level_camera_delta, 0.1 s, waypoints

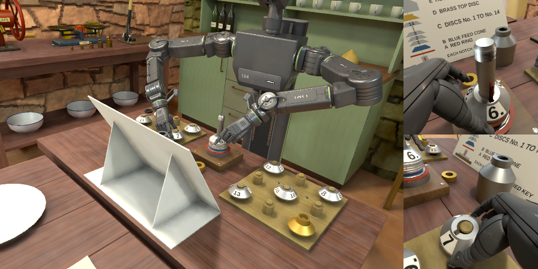R -69 549 1087, 53 85 -7, -13 0 -99, 45, tips 13 0 105, 13 78 106, 6 37 57, -8 33 51, -18 33 46. L 118 492 961, -39 85 36, 68 0 74, 53, tips 12 6 104, 13 -83 106, 5 -37 57, -9 -35 49, -18 -34 45. Base. Camera 1346, 3 45 89, 100 -8 0

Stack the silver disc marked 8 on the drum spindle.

R509439495500500500486t500510501i500489501m500500497r500500498l500500499 L567477453500501500504t500503500i500496499m500500505r500501505l500501502 B500500500
